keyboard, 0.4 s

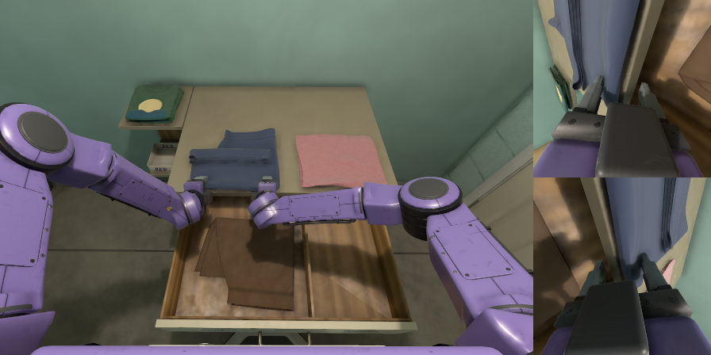R 2 703 445, 1 69 72, 0 -72 69, 65. L -205 703 446, 0 69 72, 0 72 -69, 64. Base. Head 0 55. Camera 1516, 0 82 57, 100 0 0

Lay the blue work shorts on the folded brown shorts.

R> a1 r8 s8 x19 L> r8 s9 x19
